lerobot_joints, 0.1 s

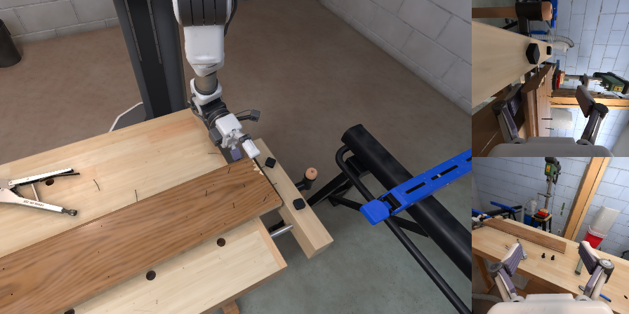R joints 141 53 101 66 -54 19, 603 -351 1150, 60 79 -7, 78 -57 25, 96. L joints 87 17 107 -155 -98 98, 515 485 833, 73 66 -17, 14 10 99, 90. Torso joints 710. Camera 905 483 1388, -59 -6 -80, -16 99 5
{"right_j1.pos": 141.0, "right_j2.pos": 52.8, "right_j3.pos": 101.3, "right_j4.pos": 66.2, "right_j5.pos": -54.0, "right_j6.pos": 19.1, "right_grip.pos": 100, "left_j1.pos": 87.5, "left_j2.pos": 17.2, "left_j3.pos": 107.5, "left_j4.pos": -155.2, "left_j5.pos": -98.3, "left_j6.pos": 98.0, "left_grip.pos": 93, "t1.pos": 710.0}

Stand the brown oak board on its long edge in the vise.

{"right_j1.pos": 141.1, "right_j2.pos": 52.9, "right_j3.pos": 101.3, "right_j4.pos": 66.1, "right_j5.pos": -53.9, "right_j6.pos": 19.2, "right_grip.pos": 100, "left_j1.pos": 87.9, "left_j2.pos": 17.6, "left_j3.pos": 107.6, "left_j4.pos": -155.7, "left_j5.pos": -97.6, "left_j6.pos": 97.8, "left_grip.pos": 59, "t1.pos": 710.1}
